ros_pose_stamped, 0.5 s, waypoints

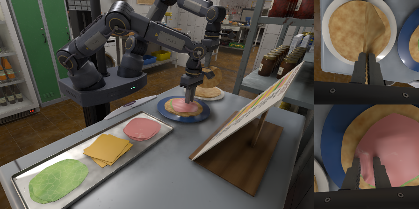R 554 78 36, 0 0 -100, -7 -100 0, 20. L 528 252 166, 0 0 -100, 10 -100 0, 3. Base. Camera 920 -577 402, -57 67 -48, 75 66 4
right_pose: {position: {x: 0.5540, y: 0.0783, z: 0.0363}, orientation: {x: -0.999, y: 0.035, z: 0.001, w: 0.002}}
right_gripper: {position: 0.0199}
left_pose: {position: {x: 0.5282, y: 0.2515, z: 0.1655}, orientation: {x: 0.999, y: 0.048, z: 0.000, w: 0.001}}
left_gripper: {position: 0.0032}
base: {forward: 0.0000, left: 0.0000, turn_left: 0.000}

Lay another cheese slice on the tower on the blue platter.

right_pose: {position: {x: 0.5477, y: 0.0115, z: 0.0689}, orientation: {x: -1.000, y: 0.006, z: 0.001, w: 0.001}}
right_gripper: {position: 0.0270}
left_pose: {position: {x: 0.5337, y: 0.1993, z: 0.1637}, orientation: {x: 0.999, y: 0.048, z: 0.000, w: 0.000}}
left_gripper: {position: 0.0055}
base: {forward: 0.0000, left: -0.0001, turn_left: 0.000}
